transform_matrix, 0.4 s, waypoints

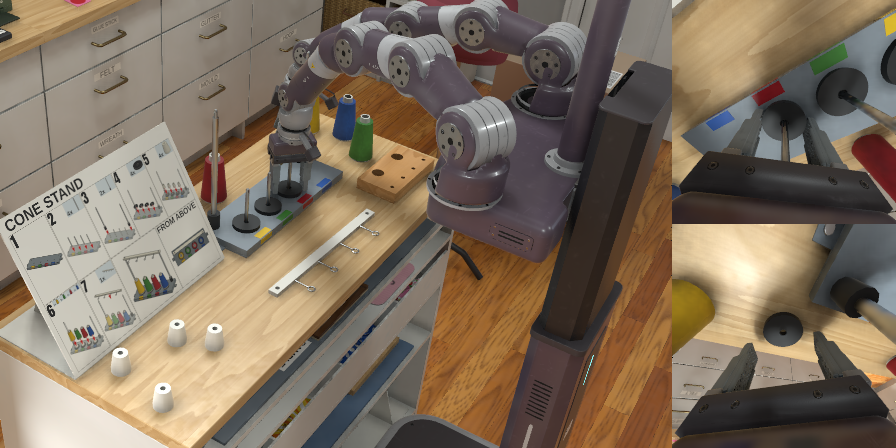R 660 -171 22, 23 13 -97, -50 87 0, 80. L 527 -10 18, 1 1 -100, 64 76 1, 57. Base. Camera -371 1495 1188, 37 -72 -59, -85 -51 9
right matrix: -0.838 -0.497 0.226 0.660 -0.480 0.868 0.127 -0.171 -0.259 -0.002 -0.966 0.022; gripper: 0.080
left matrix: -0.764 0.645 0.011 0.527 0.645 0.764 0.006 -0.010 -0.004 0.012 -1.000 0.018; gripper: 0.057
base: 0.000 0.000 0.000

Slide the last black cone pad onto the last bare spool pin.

right matrix: -0.837 -0.497 0.229 0.661 -0.481 0.868 0.126 -0.171 -0.261 -0.005 -0.965 -0.001
left matrix: -0.764 0.645 0.010 0.527 0.645 0.764 0.007 -0.010 -0.003 0.011 -1.000 0.018; gripper: 0.050
